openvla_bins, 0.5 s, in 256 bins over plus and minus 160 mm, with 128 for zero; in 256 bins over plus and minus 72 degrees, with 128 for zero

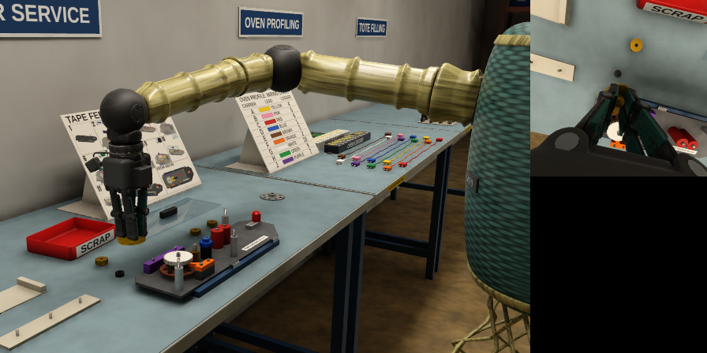R -265 102 1096, 0 97 26, 49 -22 84, 13. Base. Camera 488, 2 -97 -25

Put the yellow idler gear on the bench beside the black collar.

55 161 121 128 128 128 18 128 128 128
